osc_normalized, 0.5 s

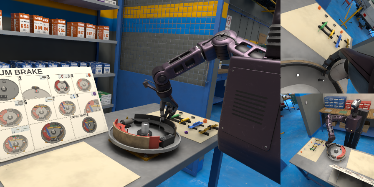R 522 -80 75, -7 19 -98, 21 -96 -20, 2, tips 11 32 104, 20 46 105, 4 47 104, -9 36 47, -18 35 43. Base. Camera -201 473 378, 84 -49 -22, -49 -87 8

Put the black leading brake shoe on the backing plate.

[0.002, -0.003, 0.068, 0.000, 0.000, 0.000, 0.99, 0.009, 0.005, 0.000, 0.000, 0.001, 0.001, 0.000, 0.000, 0.000, 0.000, 0.000, 0.000, 0.000, 0.000, 0.000, 0.000, 0.000, 0.000]
